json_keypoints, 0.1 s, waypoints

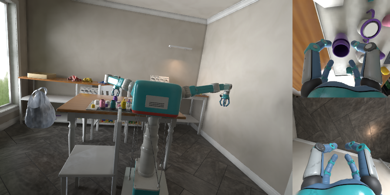R 306 -802 193, -1 1 -100, 95 -32 -1, 31, tips 0 -22 123, 22 0 123, 0 22 123, -22 0 123. L 561 465 123, 0 1 -100, -67 -74 -1, 66, tips 0 40 123, 40 0 123, 0 -39 123, -40 0 123. Base. Camera -1401 133 509, 98 -3 -19, -1 -99 12
{"right": {"points": [307.2, -803.3, 312.8, 281.8, -794.1, 193.1, 330.2, -810.5, 192.5], "thumb": [0.0, -22.3, 122.9], "index": [21.8, 0.0, 122.9], "middle": [0.0, 22.2, 123.2], "ring": [-22.2, 0.0, 122.9]}, "left": {"points": [561.2, 464.7, 243.5, 532.7, 433.6, 123.2, 590.1, 497.1, 123.7], "thumb": [0.0, 39.5, 122.8], "index": [39.5, 0.0, 123.3], "middle": [0.0, -39.4, 123.3], "ring": [-39.6, 0.0, 123.3]}, "base": [0.0, 0.0, 0.000]}

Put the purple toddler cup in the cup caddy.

{"right": {"points": [306.2, -803.3, 313.0, 281.8, -794.2, 193.2, 329.4, -810.4, 192.8], "middle": [0.0, 21.5, 123.1], "ring": [-20.6, 0.0, 122.9]}, "left": {"points": [561.3, 466.9, 221.9, 533.3, 434.8, 102.1, 590.2, 497.1, 101.8], "thumb": [0.0, 38.6, 122.6], "index": [39.3, 0.0, 123.4], "middle": [0.0, -40.3, 123.1], "ring": [-38.9, 0.0, 123.3]}}
